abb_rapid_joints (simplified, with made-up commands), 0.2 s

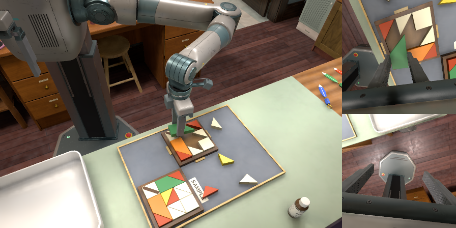R joints 109 11 -72 121 -63 98 -65, 362 23 319, 0 0 -100, 0 -100 0, 128. L joints -18 82 17 129 84 -93 141, 381 492 72, 1 -1 -100, 97 25 0, 42. Torso joints 724. Base. Camera 923 447 776, -65 3 -76, 4 100 0
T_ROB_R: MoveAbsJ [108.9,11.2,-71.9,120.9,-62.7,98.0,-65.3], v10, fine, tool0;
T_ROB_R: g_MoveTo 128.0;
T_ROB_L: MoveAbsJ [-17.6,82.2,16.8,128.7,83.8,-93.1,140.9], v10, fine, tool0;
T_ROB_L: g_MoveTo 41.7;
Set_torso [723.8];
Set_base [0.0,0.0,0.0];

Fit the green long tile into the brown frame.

T_ROB_R: MoveAbsJ [108.9,11.3,-71.9,121.0,-62.7,98.0,-65.3], v10, fine, tool0;
T_ROB_L: MoveAbsJ [-21.9,74.8,25.2,127.3,80.3,-100.4,143.5], v200, fine, tool0;
T_ROB_L: g_MoveTo 35.7;
Set_base [0.0,0.1,0.0];
